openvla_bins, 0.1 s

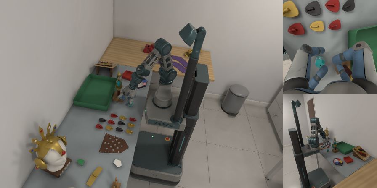R -129 55 1694, -37 66 66, -40 -75 53, 59, tips 0 -35 158, 21 0 125, 0 43 158, -21 0 125. Base. Camera 2034, 8 -75 -66

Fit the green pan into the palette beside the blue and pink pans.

120 141 112 123 125 128 93 128 128 128 128 128 128 128 128 128 128 128 128 128 128 128
